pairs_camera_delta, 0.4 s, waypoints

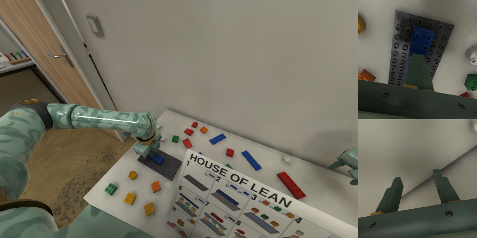R 601 202 436, 22 60 77, -50 -61 61, 52. L -120 160 545, 1 70 72, 48 -63 61, 0. Base. Camera 1302, 0 -70 -71

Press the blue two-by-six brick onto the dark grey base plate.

R: position x=+0 y=-1 z=+1 | L: position x=+0 y=-1 z=+3 rotation rx=+0.1 ry=+0.1 rz=-0.1 grip=+15 | base forward=+0 left=+0 turn_left=+0.0
